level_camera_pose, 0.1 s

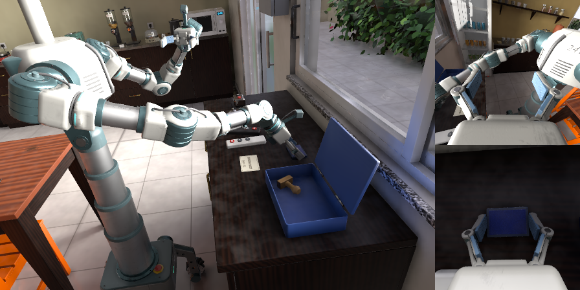R 228 569 884, 60 80 5, 7 1 -100, 79. L -166 169 1021, -20 7 -98, -98 -9 19, 96. Camera 582, -6 50 86, 99 12 0
R557642471560580505507501400079 L459542505480507402402491519096

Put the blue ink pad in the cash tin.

R557642471560580505507501400068
